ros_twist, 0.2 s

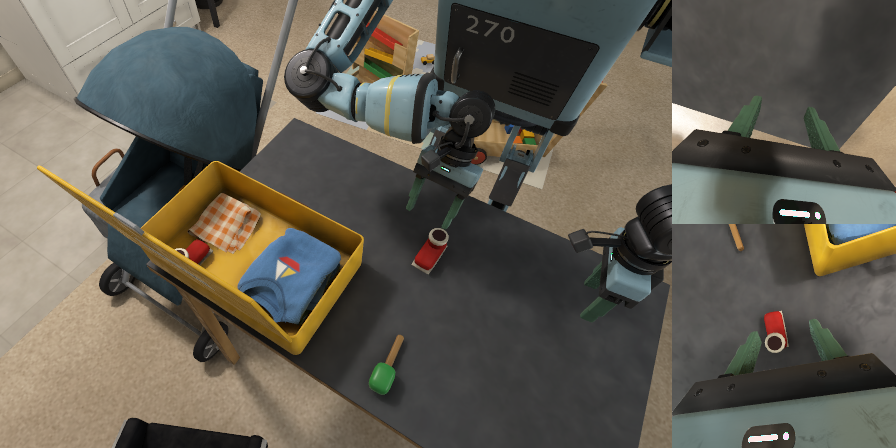R 371 -8 133, 42 -2 -91, -6 -100 -1, 68. L 405 303 151, 9 0 -100, -99 -9 -9, 60. Base. Camera 888 90 806, -48 -30 -82, -52 85 0

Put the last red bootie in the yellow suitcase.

right_twist: {linear: {x: -0.032, y: 0.049, z: -0.052}, angular: {x: 0.00, y: 0.00, z: 0.00}}
right_gripper: {position: 0.068}
left_twist: {linear: {x: 0.000, y: 0.000, z: 0.000}, angular: {x: 0.00, y: 0.00, z: 0.00}}
left_gripper: {position: 0.060}
cmd_vel: {linear: {x: 0.000, y: 0.000}, angular: {z: 0.00}}
